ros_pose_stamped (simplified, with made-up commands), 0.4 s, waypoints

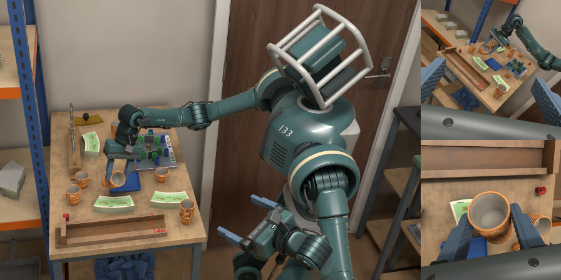R 588 -99 156, 23 23 -94, 92 26 29, 48. L 297 339 395, 60 -77 -20, -75 -63 20, 110. Base. Camera 554 1231 1287, -15 -79 -59, -99 14 7
right_pose: {position: {x: 0.5877, y: -0.0986, z: 0.1562}, orientation: {x: 0.584, y: 0.794, z: 0.166, w: 0.024}}
right_gripper: {position: 0.0477}
left_pose: {position: {x: 0.2974, y: 0.3389, z: 0.3954}, orientation: {x: 0.728, y: -0.269, z: 0.534, w: 0.335}}
left_gripper: {position: 0.1100}
base: {forward: 0.0000, left: 0.0000, turn_left: 0.000}

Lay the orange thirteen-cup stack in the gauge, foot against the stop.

right_pose: {position: {x: 0.5913, y: -0.0604, z: 0.1451}, orientation: {x: 0.416, y: 0.898, z: 0.100, w: 0.102}}
right_gripper: {position: 0.0448}
left_pose: {position: {x: 0.2974, y: 0.3387, z: 0.3953}, orientation: {x: 0.728, y: -0.269, z: 0.534, w: 0.335}}
base: {forward: 0.0000, left: -0.0001, turn_left: 0.000}
